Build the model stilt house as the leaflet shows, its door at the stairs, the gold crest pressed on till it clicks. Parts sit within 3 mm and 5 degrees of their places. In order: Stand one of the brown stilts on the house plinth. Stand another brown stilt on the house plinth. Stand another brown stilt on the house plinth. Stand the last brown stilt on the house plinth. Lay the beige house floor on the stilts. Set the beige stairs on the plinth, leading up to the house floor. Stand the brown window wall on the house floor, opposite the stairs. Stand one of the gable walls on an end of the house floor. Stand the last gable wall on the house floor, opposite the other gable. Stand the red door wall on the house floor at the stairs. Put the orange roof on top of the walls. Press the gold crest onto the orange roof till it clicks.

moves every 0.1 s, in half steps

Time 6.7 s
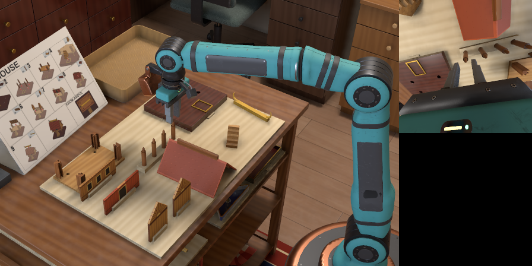C540 R486786606500600500445500416028

hold
hold
hold
R501520502
R500538500500498500500
R500556500
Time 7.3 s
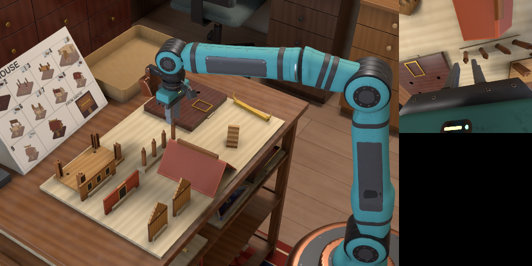C540 R486789606500600500445500416028

R498560501
R498552501
R498538501
R500526500
hold
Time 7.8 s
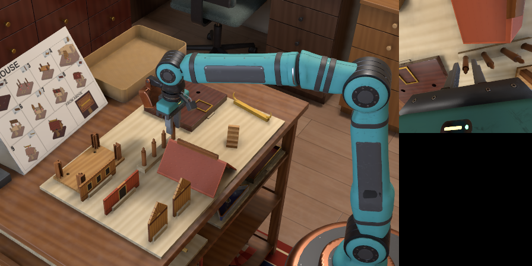C540 R486798606500600500446500416028

R499510503
hold
R499504503500500500472
hold
hold
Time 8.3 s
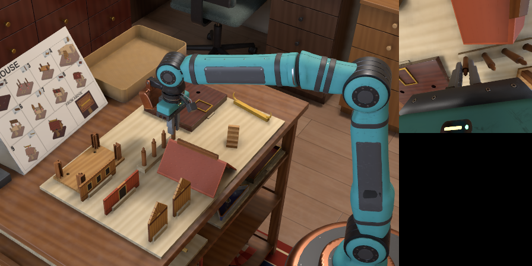C540 R486799606500600500446500416015

hold
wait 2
R498488501
R498470504
R499450510
R500442522
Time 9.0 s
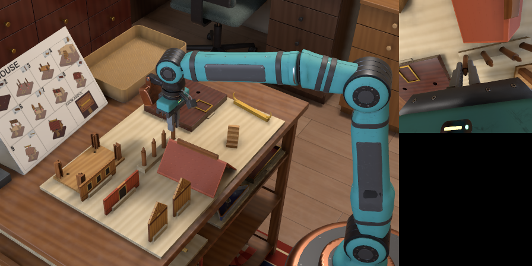C540 R486795606500600500446500416013

R504452550
R504468583
R507486619
R510498641
R512502654
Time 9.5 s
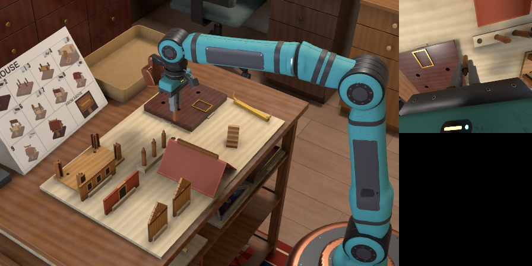C540 R487788620500600499446499416013

R512504659
R511504662
R511504662502502499500
R513504656
R511504645
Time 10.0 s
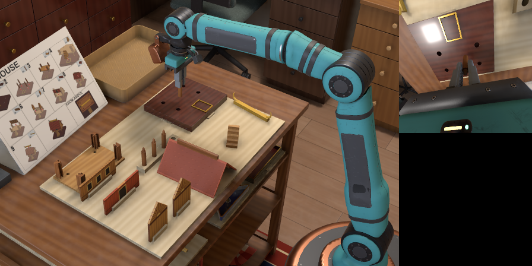C540 R490787656500600499445499416013

R509506623
R506508597
R502516565
R501522538
R499524517
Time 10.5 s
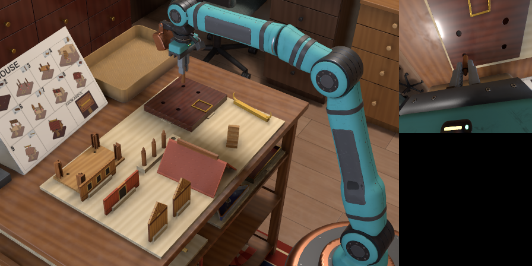C540 R492789675500600500445500416013

R499520506
R498514501
hold
hold
hold
hold
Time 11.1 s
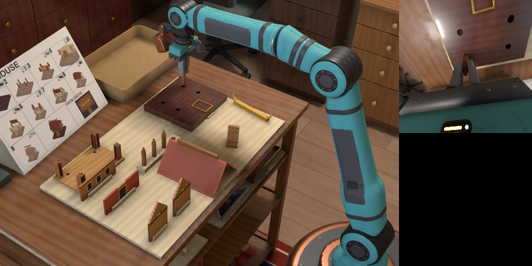C540 R492791676500600500445500416013

R497508499
R497512499
R497516499
R496518501
R496518501
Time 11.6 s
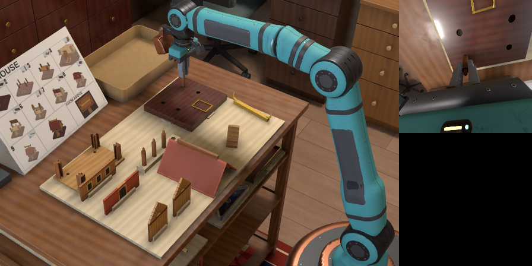C540 R491793676500600500445500416013

R498518501
R498518501
R498516501
R498516501
R498516501
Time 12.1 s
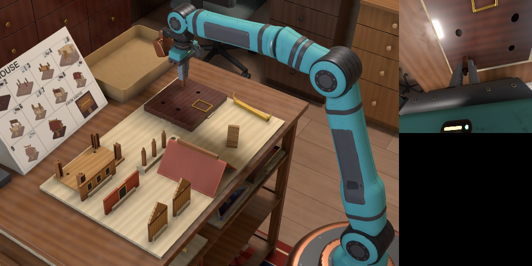C540 R491796676500600500445500416013

R498516501
R498514501
R498512501
hold
hold
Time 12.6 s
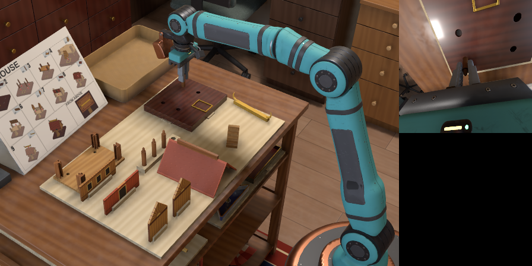C540 R491798676500600500445500416013

R498506501500500500513
hold
hold
hold
R498496501
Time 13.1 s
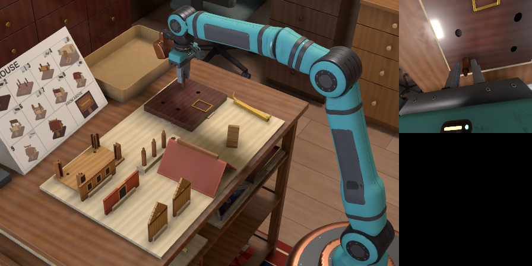C540 R491798676500600500445500416026

R498480501
R498454497
R496426491
R494412468
R488416441
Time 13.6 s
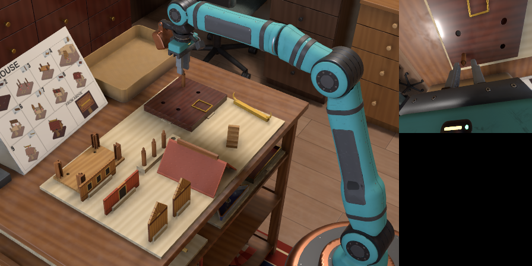C540 R491785673500600500445500416026

R484434407
R477458378
R477478360500498500503
R475494349
R474500347
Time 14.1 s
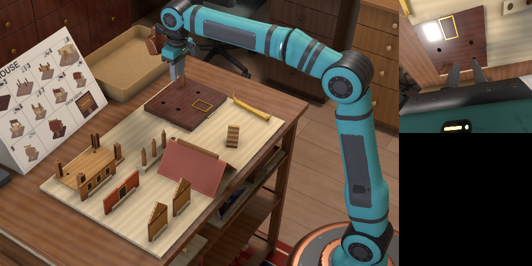C540 R487777647500600501446501416029

R475502347
R475504347
R475504347
R476506352
R476510356
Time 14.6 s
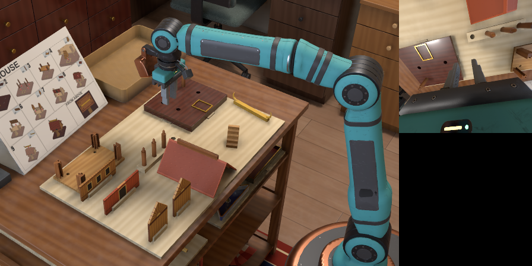C540 R482777618500600501446501416029

R477524372
R481540393
R486548423
R491546453
R495534477
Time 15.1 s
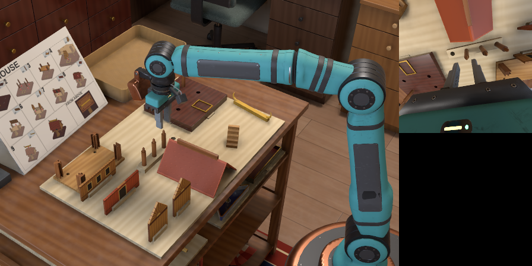C540 R479785596500600501446501416029

R497522492
R499512498
R498508501
hold
hold
hold
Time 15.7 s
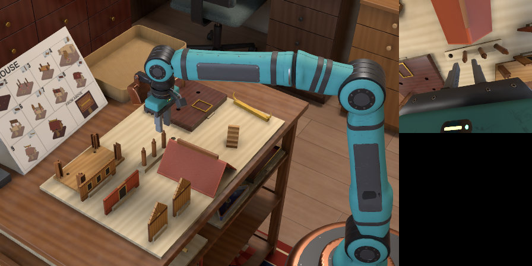C540 R479787595500600500446500416029

hold
R502520503
R502538503497502499500
R502554503
R499558503
R499552503500500500500
